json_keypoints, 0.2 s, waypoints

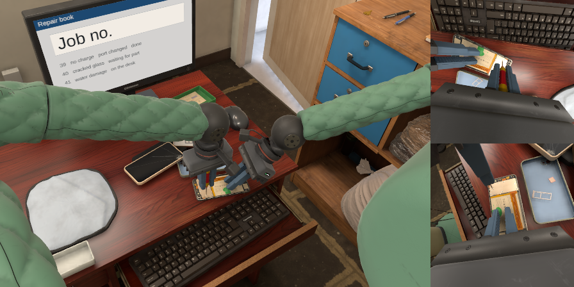R 606 -194 21, 19 65 -74, 96 -28 0, 13. L 614 -122 58, 2 0 -100, 8 100 0, 13. Base. Camera 95 211 824, 58 -40 -71, -53 -85 4
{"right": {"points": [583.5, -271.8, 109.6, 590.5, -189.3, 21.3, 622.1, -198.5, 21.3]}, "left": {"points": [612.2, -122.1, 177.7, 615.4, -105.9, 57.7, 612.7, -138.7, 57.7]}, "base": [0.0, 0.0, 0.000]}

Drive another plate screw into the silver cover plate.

{"right": {"points": [583.6, -270.9, 103.9, 590.1, -189.1, 14.8, 621.8, -198.3, 14.8]}, "left": {"points": [612.9, -122.8, 177.7, 610.6, -112.6, 57.7, 618.5, -131.0, 57.6]}}
